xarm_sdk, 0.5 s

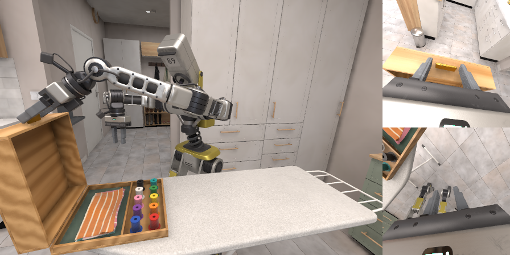R 403 -117 1024, 5 7 -100, 38 -92 -4, 35. L 706 33 1211, 65 -49 -58, -60 -80 -1, 66. Base. Camera 789 643 1310, -74 -62 -26, -64 77 2
right.set_servo_cartesian([403.4, -116.9, 1023.5, -177.6, -4.1, 22.4])
right.set_gripper_position(268)
left.set_servo_cartesian([706.2, 32.7, 1211.4, -179.3, -54.8, -37.8])
left.set_gripper_position(508)
base.move(0.0, 0.0, 0.0)

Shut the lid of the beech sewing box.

left.set_servo_cartesian([706.9, 32.5, 1210.9, -179.2, -54.8, -37.8])
left.set_gripper_position(322)
